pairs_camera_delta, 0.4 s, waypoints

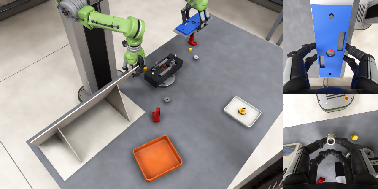R -34 -109 1065, -1 60 80, 80 -48 37, 15, tips 18 -15 146, 18 16 146, -18 4 146, -18 -6 146. L 255 -351 1082, -1 60 80, -71 -56 42, 69, tips 18 42 146, 18 -43 146, -18 -43 146, -18 42 146. Base. Camera 828, 1 -60 -80

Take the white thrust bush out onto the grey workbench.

R: position x=-2 y=+13 z=+19 rotation rx=-0.2 ry=+0.3 rz=-0.2 grip=-15 thumb thumb_x=+0 thumb_y=+15 thumb_z=-7 index index_x=+0 index_y=-23 index_z=-10 middle middle_x=+0 middle_y=-22 middle_z=-13 ring ring_x=+0 ring_y=+21 ring_z=-12 | L: position x=-1 y=-1 z=-1 grip=-15 thumb thumb_x=+0 thumb_y=-39 thumb_z=-12 index index_x=+0 index_y=+56 index_z=-22 middle middle_x=+0 middle_y=+56 middle_z=-22 ring ring_x=+0 ring_y=-55 ring_z=-22 | base forward=+0 left=+0 turn_left=+0.0
